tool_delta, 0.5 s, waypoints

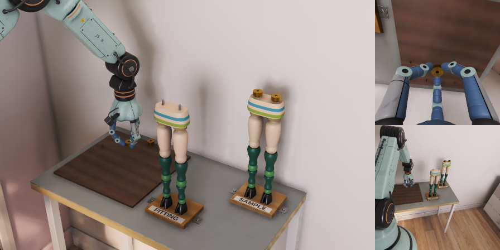R -184 780 1272, 1 100 0, -57 0 82, 19, tips 0 -18 146, 15 8 146, -15 8 146. Camera 1620, 0 50 87, 100 1 0

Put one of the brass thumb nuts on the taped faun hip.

R502434391499500471484t500512495i485491491m515492492
